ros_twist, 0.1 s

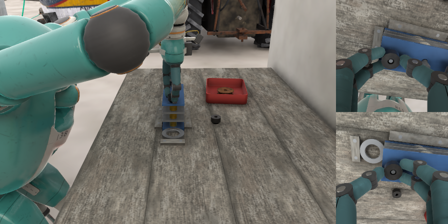R 452 -49 98, 0 4 -100, -20 98 4, 20, tips 0 -19 145, 12 19 146, -12 18 146. L 450 71 97, -1 -4 -100, 19 -98 4, 20, tips 0 19 145, 12 -18 146, -12 -18 147. Base. Camera 476 -784 385, -5 91 -42, 100 4 -2

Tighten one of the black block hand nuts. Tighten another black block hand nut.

right_twist: {linear: {x: 0.004, y: 0.008, z: -0.003}, angular: {x: 0.00, y: -0.07, z: 1.96}}
right_gripper: {position: 0.025}
right_thumb: {thumb_x: 0.000, thumb_y: -0.018, thumb_z: -0.002}
right_index: {index_x: 0.000, index_y: 0.017, index_z: 0.001}
right_middle: {middle_x: 0.000, middle_y: 0.017, middle_z: 0.001}
left_twist: {linear: {x: 0.000, y: 0.000, z: 0.000}, angular: {x: 0.00, y: 0.05, z: 1.99}}
left_gripper: {position: 0.024}
left_thumb: {thumb_x: 0.000, thumb_y: 0.016, thumb_z: 0.002}
left_index: {index_x: 0.000, index_y: -0.016, index_z: 0.001}
left_middle: {middle_x: 0.000, middle_y: -0.017, middle_z: 0.004}
cmd_vel: {linear: {x: 0.000, y: 0.000}, angular: {z: 0.00}}
